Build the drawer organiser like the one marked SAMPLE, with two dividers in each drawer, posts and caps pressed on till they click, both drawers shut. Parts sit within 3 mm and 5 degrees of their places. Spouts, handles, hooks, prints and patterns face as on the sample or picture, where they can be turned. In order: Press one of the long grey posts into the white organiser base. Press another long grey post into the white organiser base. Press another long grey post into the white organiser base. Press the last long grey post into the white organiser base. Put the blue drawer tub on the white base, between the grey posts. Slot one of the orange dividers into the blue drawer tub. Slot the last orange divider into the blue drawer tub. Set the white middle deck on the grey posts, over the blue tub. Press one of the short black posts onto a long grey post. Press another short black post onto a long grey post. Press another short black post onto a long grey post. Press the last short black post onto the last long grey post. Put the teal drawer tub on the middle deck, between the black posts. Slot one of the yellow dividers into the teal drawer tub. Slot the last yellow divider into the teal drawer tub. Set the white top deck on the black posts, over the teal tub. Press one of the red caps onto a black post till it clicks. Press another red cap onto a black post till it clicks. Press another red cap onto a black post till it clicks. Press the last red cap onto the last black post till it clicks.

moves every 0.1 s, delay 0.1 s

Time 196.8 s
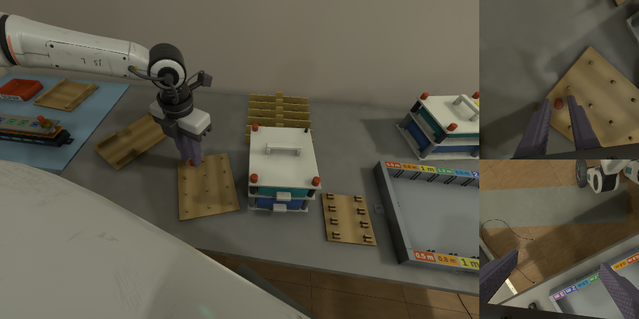C551 R624571236500600500431500573128e621529166 L468618342500600500586500449027e401526319 E529552

L500500500
L500499500500500500473
hold
L500500500
hold
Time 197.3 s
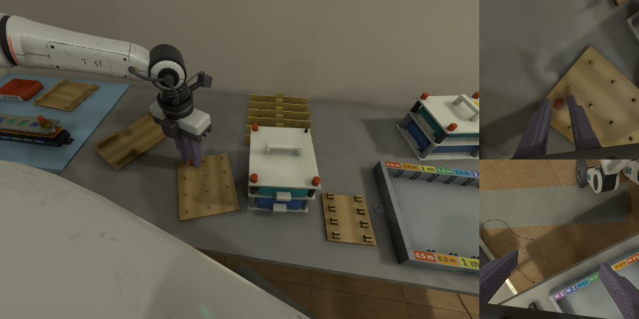C551 R624571236500600500431500573128e621529166 L468618342500600500586500449027e401526320 E529552

hold
hold
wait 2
L500492500
L500481500
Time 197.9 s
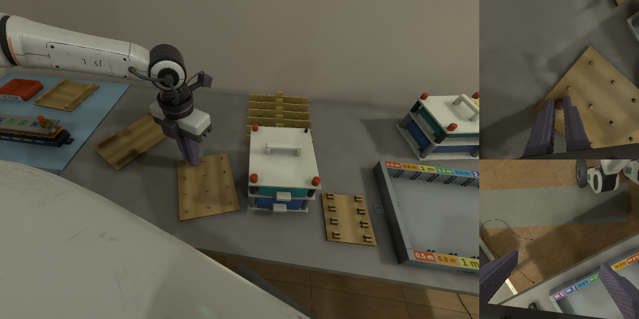C551 R624571236500600500431500573128e621529166 L468618342500600500586500449013e401526319 E529552

L501468500
L504457500e497486496
L510449501e505481500
L517446501e512479504
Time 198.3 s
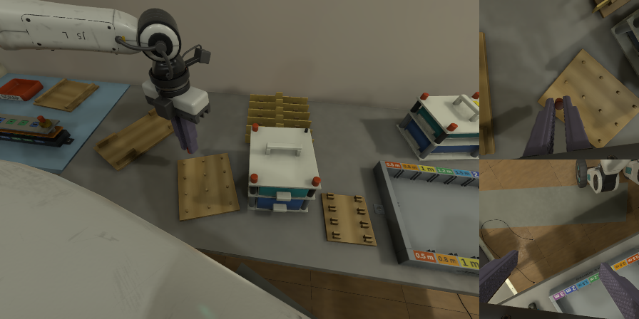C551 R624571236500600500431500573128e621529166 L470602342500600500586500449013e399522318 E529552

L526449502e522477509
L536454502e531475512
L545464503e541476514
L552474503e548479514
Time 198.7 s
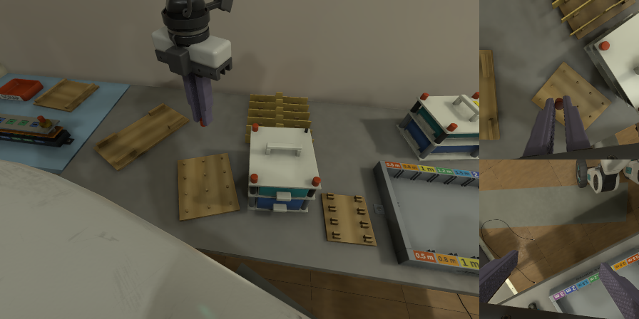C551 R624571236500600500431500573128e621529166 L483580343500600500586500449013e409512321 E529552

L556485504e552484513
L558493504e555490511
L559498504e556494507
L559501504
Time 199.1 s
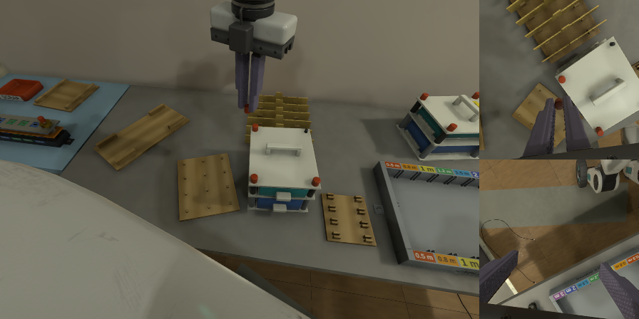C551 R624571236500600500431500573128e621529166 L508574344499600499586501449013e432505327 E529552

L557504504
L554505504
L545507504
L534509503
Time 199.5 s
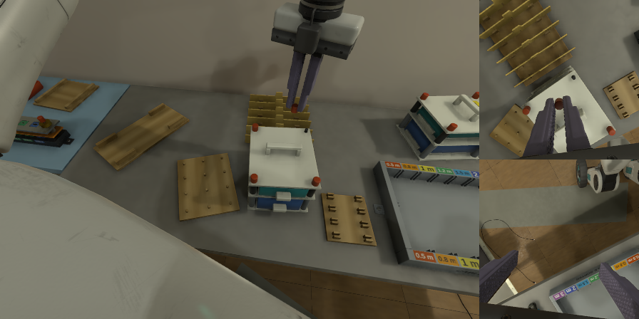C551 R624571236500600500431500573128e621529166 L533575345499600499586500449013e458506327 E529552

L520511503
L509510502
L502507501
hold
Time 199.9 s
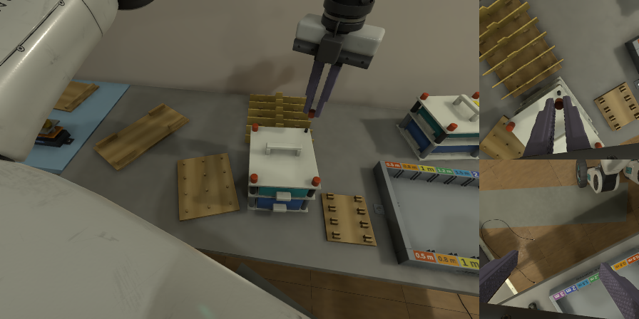C551 R624571236500600500431500573128e621529166 L541579346500600500586500449013e469509325 E529552

hold
hold
L500507501
L500516501
L500520500
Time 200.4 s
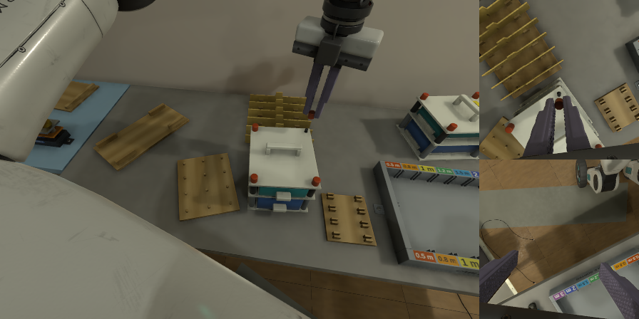C551 R624571236500600500431500573128e621529166 L541581346500600500586500449013e468510326 E529552

L500519500
L500514500
L500510501
L500508501
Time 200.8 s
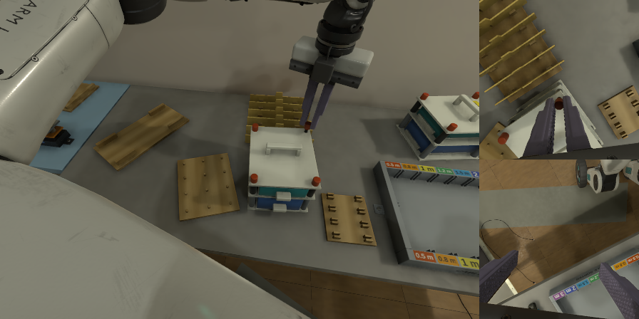C551 R624571236500600500431500573128e621529166 L541589346500600500586500449013e469514327 E529552

L500507500
L500504500
L500502500
hold
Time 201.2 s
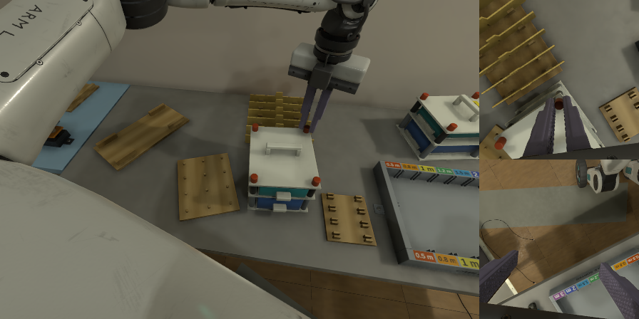C551 R624571236500600500431500573128e621529166 L541591347500600500586500449013e469515327 E529552

hold
L500502500500500500510
L500502500500500500509
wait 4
L500498500
